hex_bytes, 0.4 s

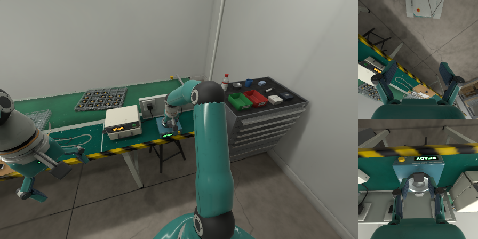R -52 610 610, -9 95 29, -96 0 -28, 47. L -292 357 159, 0 100 0, -48 0 -88, 96. Camera 725, 0 69 73, 100 0 0

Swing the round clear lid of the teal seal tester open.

8388038AD800800800831800800800800800800000
